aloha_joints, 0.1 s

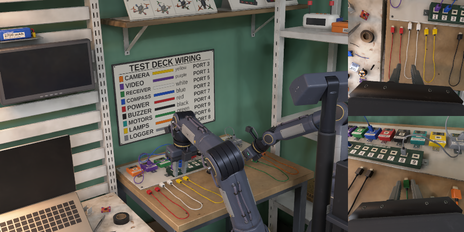R joints -13 13 -5 110 -22 16 1, 548 -156 18, 68 23 -70, 32 -95 0, 26. L joints -30 3 -18 87 -21 82 12, 428 246 130, 21 0 -98, 0 -100 0, 27. Torso joints 274. Base. Camera -767 988 821, 81 -49 -32, -53 -84 -5
[-0.528, 0.051, -0.309, 1.520, -0.372, 1.439, 0.207, 0.25, -0.232, 0.229, -0.090, 1.912, -0.379, 0.279, 0.013, 0.24, 0.274, 0.000, 0.000, 0.000]

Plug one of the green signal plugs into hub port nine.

[-0.528, 0.052, -0.310, 1.520, -0.371, 1.439, 0.207, 0.25, -0.226, 0.229, -0.085, 1.911, -0.374, 0.281, 0.007, 0.00, 0.274, 0.000, 0.000, 0.000]
